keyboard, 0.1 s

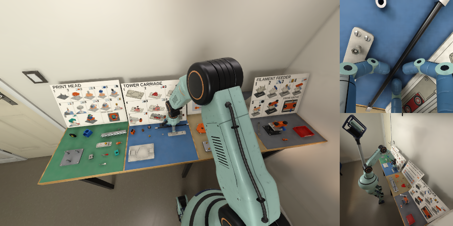R 17 695 460, -2 99 12, -13 -12 98, 25, tips 0 -21 132, 17 10 133, -18 10 133. Base. Head -8 50. Camera 696, 0 77 64, 100 0 0

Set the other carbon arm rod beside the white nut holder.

> r8
